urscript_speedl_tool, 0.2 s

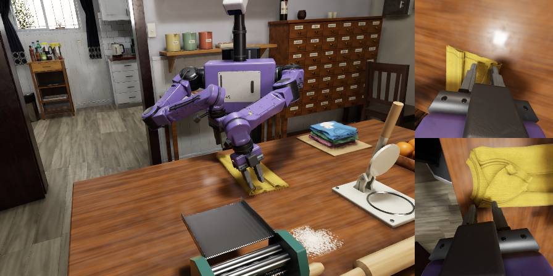R 39 456 1135, 11 99 5, 45 -1 -89, 36. L 138 494 866, 29 96 0, -89 27 -37, 34. Base. Camera 531, -2 35 93, 100 5 0

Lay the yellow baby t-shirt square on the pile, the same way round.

speedl(in_tool([0.000, 0.000, 0.000, 0.00, 0.00, 0.00]), a=5) # right
rq_move(157) # right
speedl(in_tool([-0.004, -0.037, 0.026, 0.08, 0.00, 0.01]), a=5) # left
rq_move(164) # left
set_base([0.000, 0.000, 0.00])
